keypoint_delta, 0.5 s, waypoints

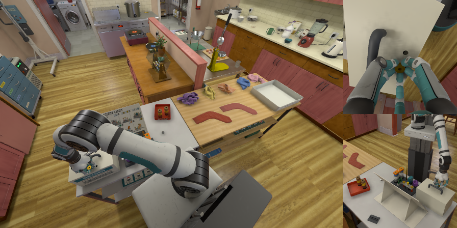R -525 846 256, 0 100 0, -20 0 -98, 23, tips 0 -19 147, 18 -6 148, 12 16 147, -12 17 147, -18 -6 147. Base. Camera 1018, 0 77 64, 100 0 0

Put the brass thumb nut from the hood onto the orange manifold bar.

R500489500496500481504500518t500518490i480507486m486480486r514481487l523508486
